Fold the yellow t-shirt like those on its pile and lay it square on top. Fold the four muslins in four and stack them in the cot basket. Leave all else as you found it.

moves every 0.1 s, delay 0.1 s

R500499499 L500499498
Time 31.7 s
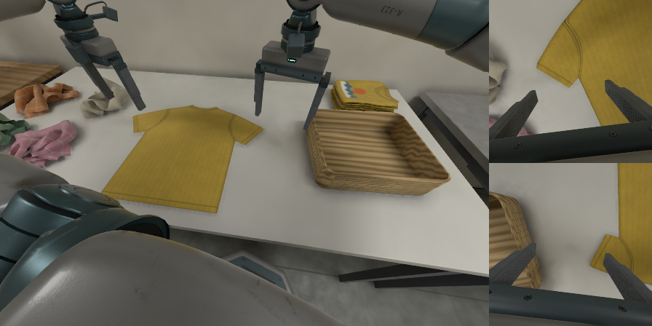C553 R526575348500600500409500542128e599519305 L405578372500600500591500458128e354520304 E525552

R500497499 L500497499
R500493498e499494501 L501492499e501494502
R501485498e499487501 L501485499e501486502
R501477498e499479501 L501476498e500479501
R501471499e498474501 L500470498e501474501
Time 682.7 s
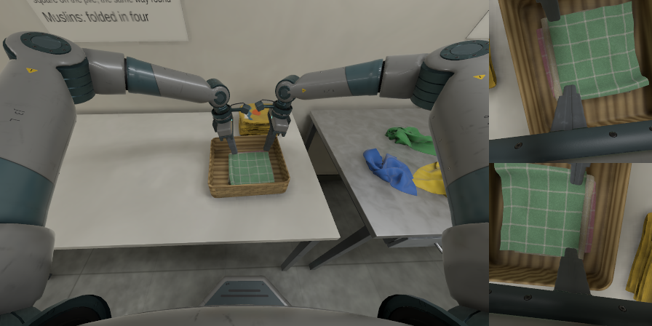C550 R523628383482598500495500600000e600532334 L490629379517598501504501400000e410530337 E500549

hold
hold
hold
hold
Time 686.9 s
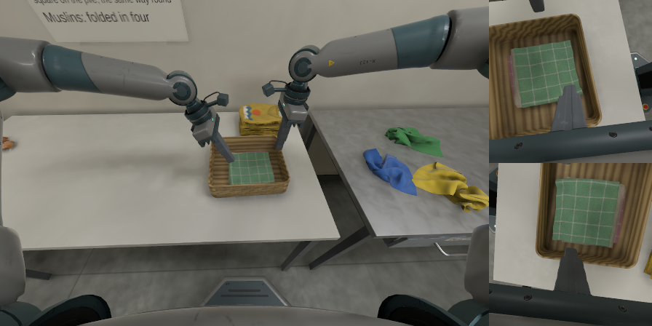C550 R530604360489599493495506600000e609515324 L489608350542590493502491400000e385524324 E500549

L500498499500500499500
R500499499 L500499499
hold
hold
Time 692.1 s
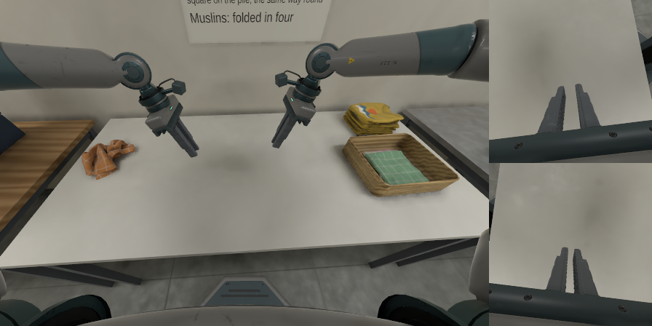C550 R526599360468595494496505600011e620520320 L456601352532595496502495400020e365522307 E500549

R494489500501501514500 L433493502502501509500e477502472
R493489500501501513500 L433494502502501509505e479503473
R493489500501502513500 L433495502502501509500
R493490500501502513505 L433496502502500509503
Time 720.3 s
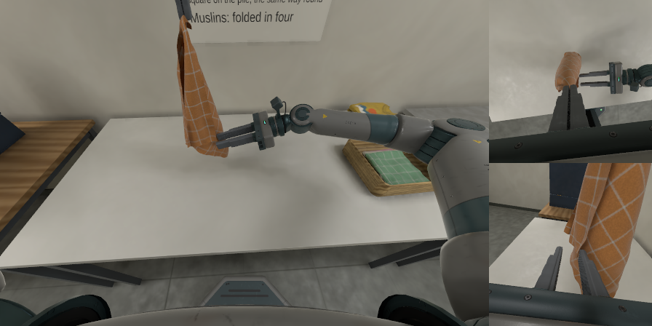C550 R477592355404528495495500600031e620566324 L468517373500600500600500505001e419472305 E500549

R491500490
R492500492
R494500494
R495500495
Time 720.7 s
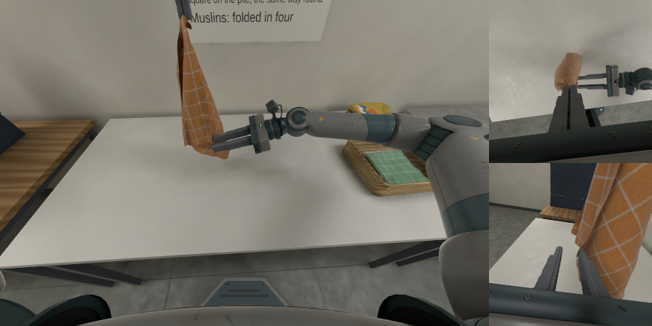C550 R474592352404528495495500600031e618565326 L468517373500600500600500505001e419472305 E500549

hold
hold
hold
hold
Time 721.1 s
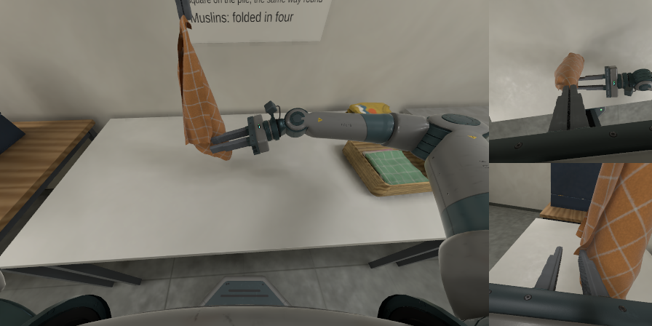C550 R473592352404528495495500600031e617564326 L468517373500600500600500505001e419472305 E500549

hold
hold
hold
hold
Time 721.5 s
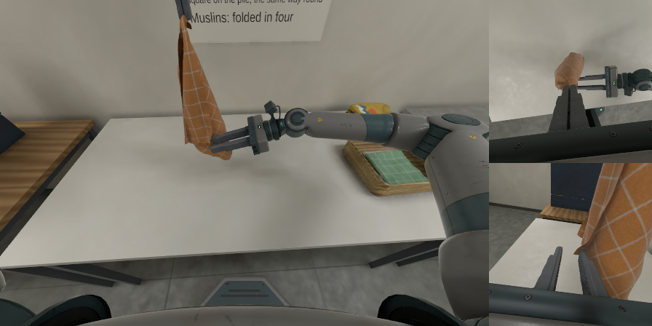C550 R473592352404528495495500600031e617564326 L468517373500600500600500505001e419472305 E500549

hold
hold
hold
hold
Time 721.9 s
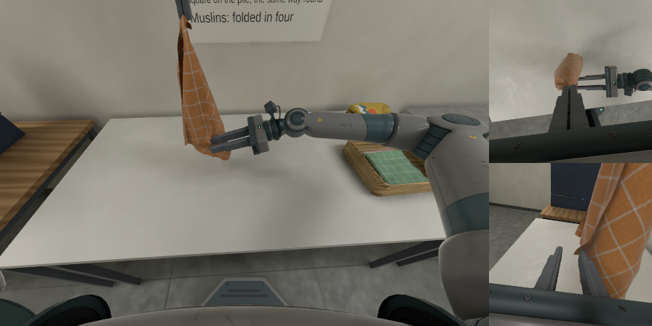C550 R473592352404528495495500600031e617564326 L468517373500600500600500505001e419472305 E500549

hold
hold
hold
hold
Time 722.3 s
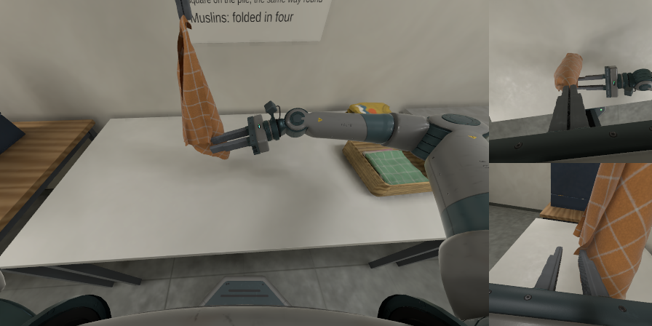C550 R473592352404528495495500600031e617564326 L468517373500600500600500505001e419472305 E500549

hold
hold
hold
hold
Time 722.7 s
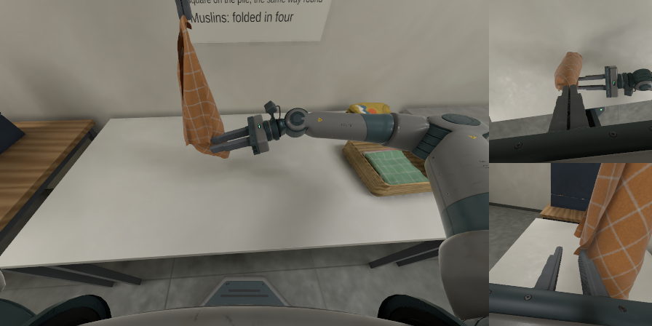C550 R473592352404528495495500600031e617564326 L468517373500600500600500505001e419472305 E500549

hold
hold
hold
hold
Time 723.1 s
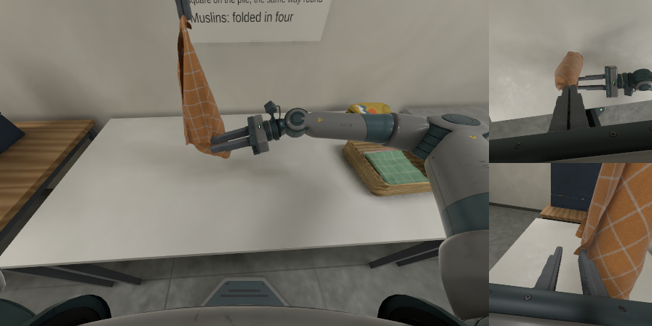C550 R473592352404528495495500600031e617564326 L468517373500600500600500505001e419472305 E500549

hold
hold
hold
hold
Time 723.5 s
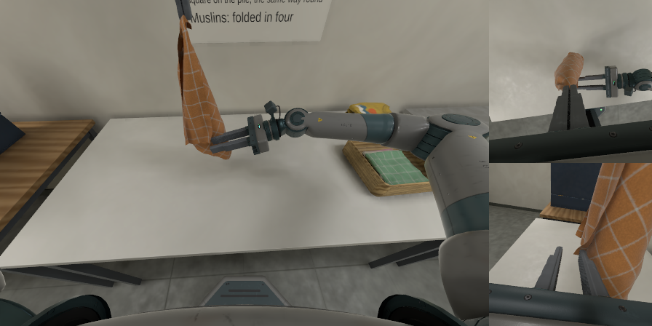C550 R473592352404528495495500600031e617564326 L468517373500600500600500505001e419472305 E500549

hold
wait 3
R500499499
R501498500499500501500
R502498500497501501500
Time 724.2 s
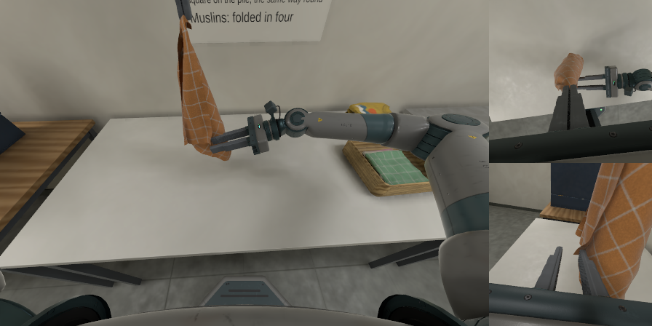C550 R473592352404528495495500600031e617564326 L468517373500600500600500505001e419472305 E500549

R504498502493502502500
R506498503490502502500
R508498504487503503500
R510497505485503503500
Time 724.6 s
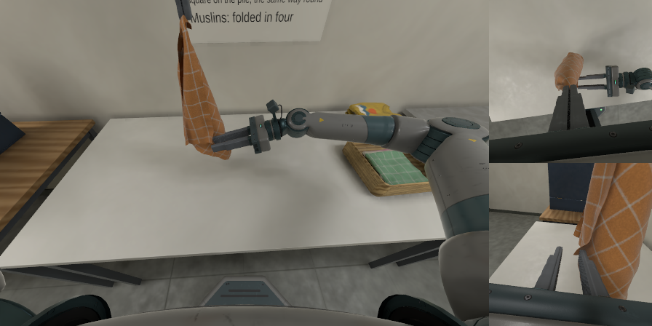C550 R475592353404526495496507600031e618566325 L468517373500600500600500505001e419472305 E500549

R511495506483504503500
R511495505482504503500
R510494504483504503500
R509495504484503503500
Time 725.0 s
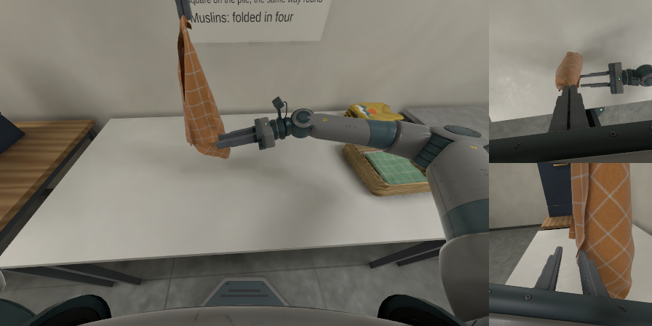C550 R478591355403522494499523597031e621570323 L468517373500600500600500505001e419472305 E500549

R508495503486503503500
R507495503489502503500
R505496502493502502500e502501498
R503497500495501501500e501500499
